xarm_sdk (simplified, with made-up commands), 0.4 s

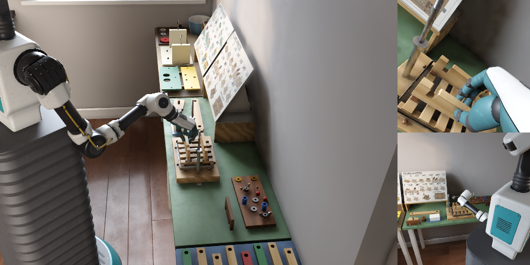R 519 -307 122, 3 -3 -100, 78 -63 5, 7, tips 15 36 124, 24 58 126, 6 58 125, -10 43 56, -22 41 51. Base. Camera -561 -1348 1195, 61 55 -57, 68 -73 3
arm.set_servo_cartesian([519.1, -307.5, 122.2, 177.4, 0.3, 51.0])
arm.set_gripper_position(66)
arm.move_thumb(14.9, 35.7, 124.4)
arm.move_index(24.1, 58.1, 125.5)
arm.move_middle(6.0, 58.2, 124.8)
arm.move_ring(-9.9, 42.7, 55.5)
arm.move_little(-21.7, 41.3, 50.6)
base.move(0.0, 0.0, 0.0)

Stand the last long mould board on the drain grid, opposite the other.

arm.set_servo_cartesian([519.3, -308.0, 119.3, 177.0, 0.4, 50.5])
arm.set_gripper_position(0)
arm.move_thumb(15.5, 47.3, 120.6)
arm.move_index(23.0, 52.5, 123.7)
arm.move_middle(5.7, 52.4, 122.2)
arm.move_ring(-10.0, 42.9, 55.1)
arm.move_little(-21.3, 41.3, 50.7)
